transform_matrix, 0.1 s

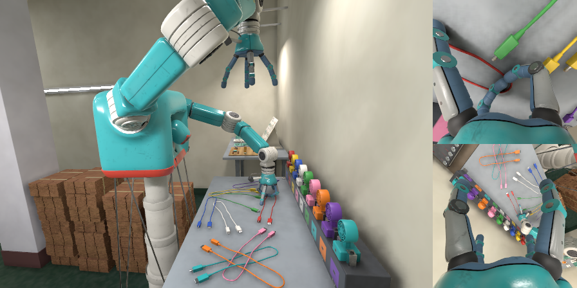R 383 -229 510, 0 0 -100, 0 100 0, 126, tips 0 -73 123, 72 0 123, 0 72 123, -72 0 123. L 498 113 -5, 0 0 -100, -89 46 0, 0, tips 0 8 105, 95 0 109, 0 -4 103, -96 0 109. Base. Camera 318 -886 465, -6 98 -19, 100 5 -5
right matrix: -1.000 0.000 -0.002 0.383 0.000 1.000 0.000 -0.229 0.002 0.000 -1.000 0.510; gripper: 0.126; thumb: 0.000 -0.073 0.123; index: 0.072 0.000 0.123; middle: 0.000 0.072 0.123; ring: -0.072 0.000 0.123
left matrix: -0.464 -0.886 0.002 0.498 -0.886 0.464 -0.002 0.113 0.001 -0.002 -1.000 -0.005; gripper: 0.000; thumb: 0.000 0.008 0.105; index: 0.095 0.000 0.109; middle: 0.000 -0.004 0.103; ring: -0.096 0.000 0.109
base: 0.000 0.000 0.000

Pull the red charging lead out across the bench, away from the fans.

right matrix: -1.000 0.000 -0.001 0.383 0.000 1.000 0.000 -0.229 0.001 0.000 -1.000 0.510
left matrix: -0.466 -0.885 0.001 0.497 -0.885 0.466 0.000 0.114 -0.001 -0.001 -1.000 -0.007; thumb: 0.000 0.013 0.111; index: 0.093 0.000 0.111; middle: 0.000 -0.013 0.111; ring: -0.095 0.000 0.110
